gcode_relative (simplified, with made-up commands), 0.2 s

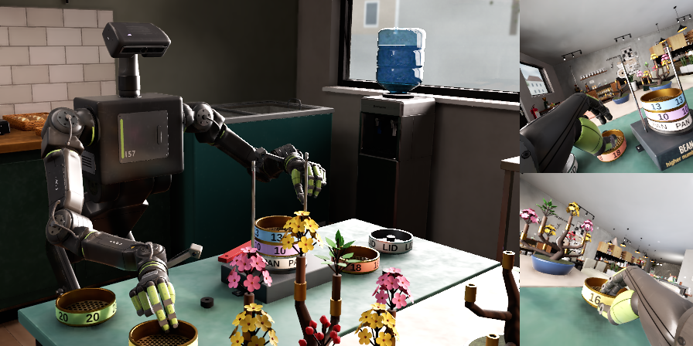R 742 -315 46, 75 -16 -64, 46 -57 68, 6, tips 15 35 124, 24 58 125, 6 53 125, -10 41 57, -22 41 52. L 526 257 163, 58 -39 -71, -77 0 -64, 27, tips 15 -26 125, 24 -67 125, 6 -68 126, -10 -40 66, -21 -39 60. Base. Camera 1673 -883 587, -75 63 -22, 64 77 1

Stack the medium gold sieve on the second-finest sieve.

T1 G91 G1 X-31.5 Y31.5 Z18.6 A0.0 B0.0 C0.0 S0.0
T1 M100 (thumb) -1.0 1.7 0.3
T1 M100 (index) 0.2 -1.1 0.7
